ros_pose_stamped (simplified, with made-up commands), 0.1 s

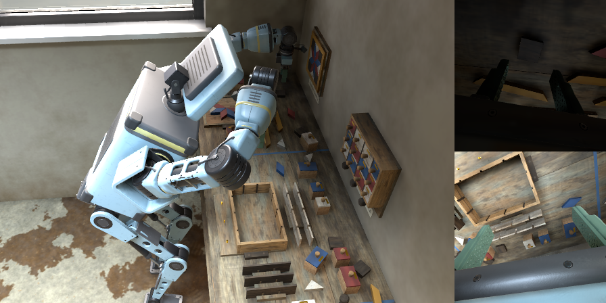R 419 -108 313, 0 0 -100, 0 100 0, 110. L 568 561 113, 0 0 -100, 2 -100 0, 58. Base. Camera 316 -1183 1211, 0 74 -68, 100 2 2
right_pose: {position: {x: 0.4185, y: -0.1078, z: 0.3133}, orientation: {x: 0.000, y: -1.000, z: 0.000, w: 0.000}}
right_gripper: {position: 0.1100}
left_pose: {position: {x: 0.5684, y: 0.5613, z: 0.1129}, orientation: {x: 1.000, y: 0.010, z: -0.002, w: 0.001}}
left_gripper: {position: 0.0578}
base: {forward: 0.0000, left: 0.0000, turn_left: 0.000}

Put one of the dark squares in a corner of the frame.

right_pose: {position: {x: 0.4185, y: -0.1077, z: 0.3132}, orientation: {x: 0.000, y: -1.000, z: 0.000, w: 0.000}}
left_pose: {position: {x: 0.5677, y: 0.5626, z: 0.0819}, orientation: {x: 1.000, y: 0.006, z: -0.002, w: 0.001}}
left_gripper: {position: 0.0583}
base: {forward: -0.0001, left: 0.0000, turn_left: 0.000}
